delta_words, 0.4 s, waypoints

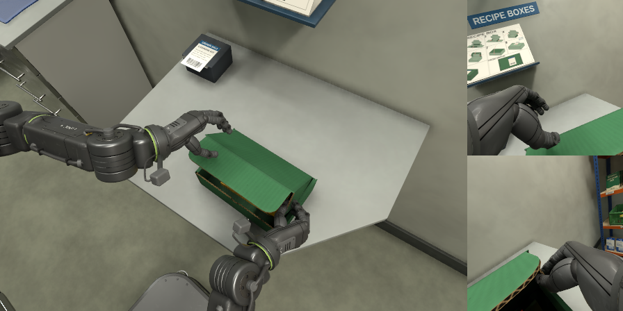R 69 607 194, 7 50 86, 100 -1 -8, 0, tips 15 34 104, 14 48 107, 3 46 106, -10 46 101, -23 55 91. L -70 504 294, 57 82 5, -50 39 -77, 40, tips 12 -13 105, 18 -66 105, 3 -66 105, -11 -66 102, -23 -68 92. Base. Camera 751, -7 89 46, 100 8 0

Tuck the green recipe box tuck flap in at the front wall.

R left 1 down 2 ccw 1 close 1t500519491i503482493m501495497r500500500l500500500 L right 42 down 26 near 38 tipaway 7 cw 10 tipleft 7t500500500i500499500m500500500r500500500l500500500
